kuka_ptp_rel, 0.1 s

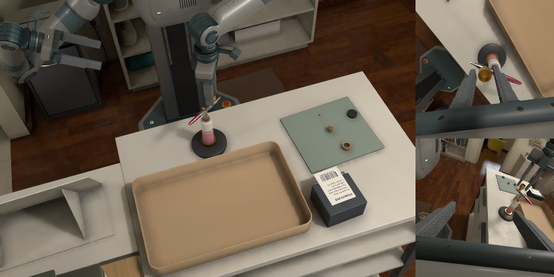R joints 8 55 37 132 -49 92 -41, 347 -301 1155, 13 89 -44, 97 -4 22, 128. L joints 118 15 -109 95 -63 78 138, 579 11 1096, 0 0 -100, 91 -41 0, 38. Torso joints 705. Base. Camera 1557 -156 2189, -60 9 -80, 24 97 -8

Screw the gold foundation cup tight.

L: GRIP(2.9)
